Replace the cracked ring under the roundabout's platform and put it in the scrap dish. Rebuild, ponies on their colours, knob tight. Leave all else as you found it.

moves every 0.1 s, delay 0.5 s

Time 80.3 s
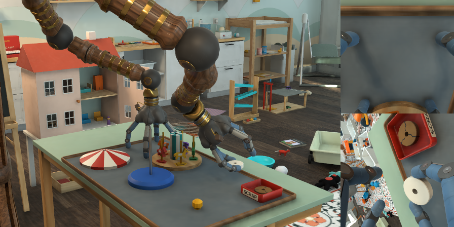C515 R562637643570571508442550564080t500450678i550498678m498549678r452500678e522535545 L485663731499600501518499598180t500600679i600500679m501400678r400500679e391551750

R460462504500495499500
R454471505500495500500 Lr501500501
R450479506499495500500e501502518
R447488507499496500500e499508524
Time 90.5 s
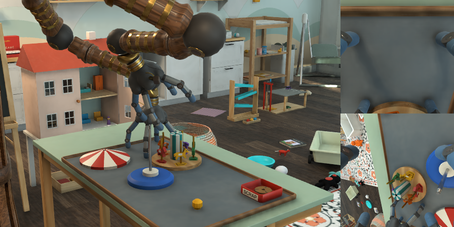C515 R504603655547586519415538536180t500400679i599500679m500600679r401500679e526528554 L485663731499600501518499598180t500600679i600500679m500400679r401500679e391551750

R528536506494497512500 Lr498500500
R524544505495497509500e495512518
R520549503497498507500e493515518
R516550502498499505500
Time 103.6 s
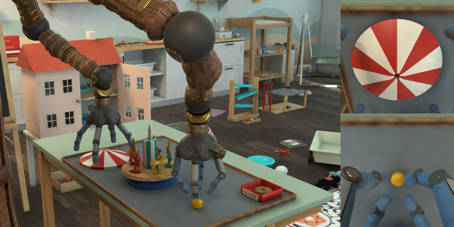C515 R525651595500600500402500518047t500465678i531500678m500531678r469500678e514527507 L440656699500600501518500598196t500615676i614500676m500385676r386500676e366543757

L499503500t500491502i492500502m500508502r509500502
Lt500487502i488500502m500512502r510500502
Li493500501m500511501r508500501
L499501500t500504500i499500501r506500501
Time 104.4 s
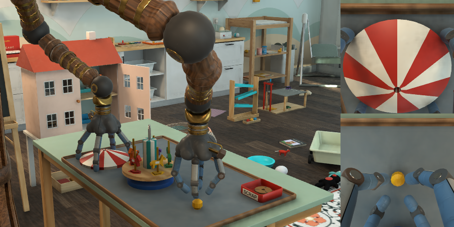C515 R525651595500600500402500518046t500467679i533500678m500533678r468500678e514527507 L440663699500600500518500598192t500605678i606500678m500394678r394500678e366546755

L499502500500500500500m500528505
L499500500
L499494500r528499505
L499485500m500527505
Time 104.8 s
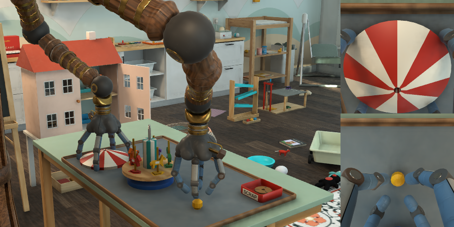C515 R525651595500600500402500518046t500467679i533500678m500533678r468500678e514527507 L440663699500600500518500598190t500605679i604500679m500396679r396500679e366546755

L499471500
L499459500e497484510
R499499499 L499451500e496481512
L499447499e498480513
L500445500e500479513
L501445500e502478512
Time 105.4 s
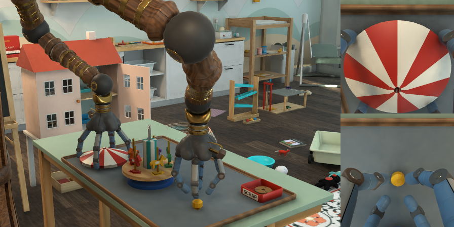C515 R525651595500600500402500518046t500467679i533500678m500533678r468500678e514527507 L440659699500600500518500598189t500605680i604500679m500397679r396501679e365543757

L501445499e504479511
L504448494
L513456483
L524467473
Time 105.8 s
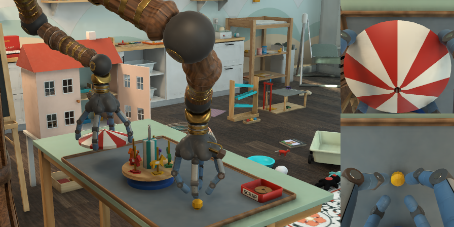C515 R525651595500600500402500518046t500467679i533500678m500533678r468500678e514527506 L440637699500600500517500598189t500605680i604500679m500397679r396501679e363534763

L532483465
L536495459
L536499458
L536499458
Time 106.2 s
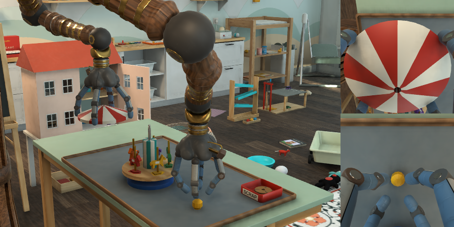C515 R525651595500600500402500518046t500467679i533500678m500533678r468500678e514527507 L442614698500600500517500598189t500605680i604500679m500397679r396501679e368528767

L535499458e553521471
L535499459i471498505m500526505
L535499460
L534499462
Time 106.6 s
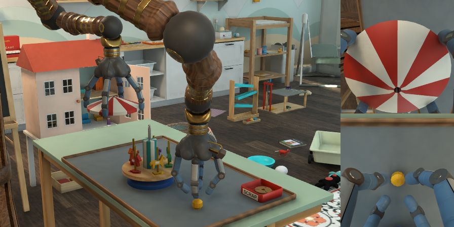C515 R525651595500600500402500518046t500467679i533500678m500533678r468500678e514527507 L456608682499600500517500598189t500605680i604500679m500397679r396501679e393536760

L530500466
L524500473
L515499482
L508498491
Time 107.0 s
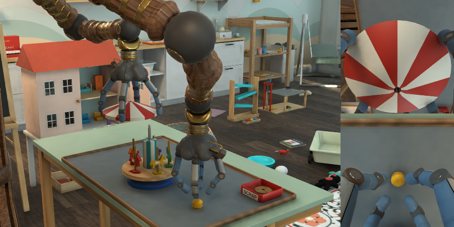C515 R525651595500600500402500518046t500467679i533500678m500533678r468500678e514527507 L473607664499600500517500598189t500604680i604500679m500396679r396500679e417544747

hold
L499499500
hold
hold
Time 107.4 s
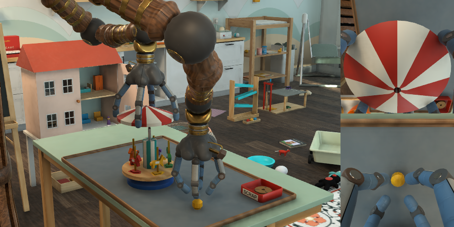C515 R525651595500600500402500518046t500467679i533500678m500533678r468500678e514527506 L485608650499600501518499598189t500604680i604500679m500396679r396500679e431546736

hold
hold
L498499502
hold
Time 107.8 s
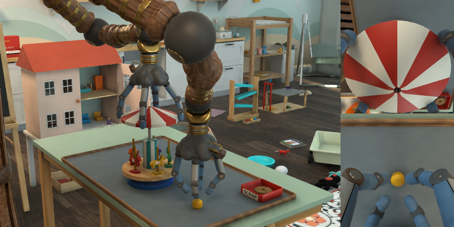C515 R525651595500600500402500518046t500467679i533500678m500533678r468500678e514527506 L487607649500600500517500598189t500604680i604500679m500396679r396500679e431546736

hold
hold
R499505500 L498505501
R498511500 L498511502
R498517501 L498513502
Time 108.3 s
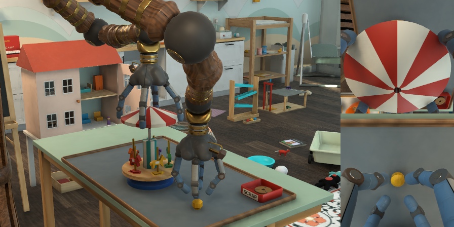C515 R525651595500600500402500518046t500467679i533500678m500533678r468500678e514527506 L487607649500600500518500598189t500604680i604500679m500396679r396500679e431546736

R498520501 L498512502
R498518501 L498512501
R498513501t500502500i498500500m500498500r502500500 L499511501
R499507501t500508500i493500500m500493500r507500500 L499512501
Rt500503500i498500500m500498500r502500500 L498514501i471499505m501526505r528498505
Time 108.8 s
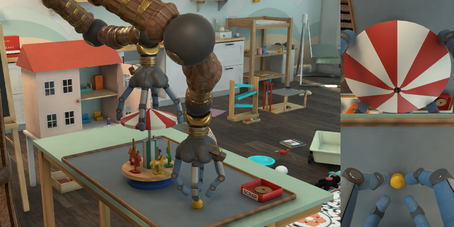C515 R525655595500600500402500518046t500467679i533500678m500533678r468500678e513529508 L487611649500600500518500598189t500604680i604500679m500396679r396500679e429547736

R499499500t500504498i493500497m500493497r507500497 L499518501
Rt500502500i498500500m500499500r501500500 L499519500
Rt500503501i497500501m500497501r503500501 L499515500
Rt500502501 L498510501t500489503i478500504m500520504r521499504
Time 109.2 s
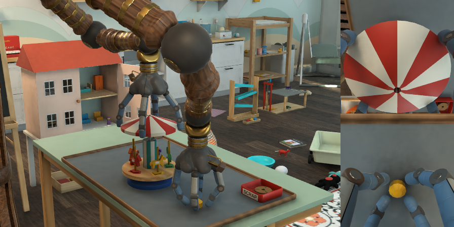C515 R525662595500600500402500518044t500468679i532500679m500532678r468500678e512533510 L487616650500600500518500598189t500604680i604500679m500396679r396500679e428549735

Rt500504501i496500501m500497501r504500501 L498505501t500496501i493500502m500506502r507500502
R499498500t500503498i496500498m500496498r504500498 L499501500t500501500i501500500m500499500r499500500
R499492500t500509496i488500494m500488494r512500494 Lt500501500i501500500m500499500r499500500
R499483501t500511493i484500491m500484491r515500491 Lt500502500i501500500m500499500r498500500
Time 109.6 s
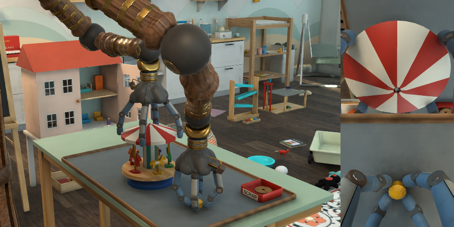C515 R525662595500600500402500518034t500474678i527500678m500527678r473500678e512533510 L487625650499600500518500598189t500604680i604500679m500396679r396500679e426551734

R499470501500498500500t500510495r514500493 Lt500502500i502500500m500498500r498500500
R499457500500494500500t500508496i487500494m500487494r511500495 L498498501t500505499i505500499m500495499r495500499
R499450500499487500500t500509496i486500493m500486493r513500494 L498492501t500510496i510500496m500490496r490500496
R499448501499480501500t500511495i484500492m500484492r515500493 L498484502
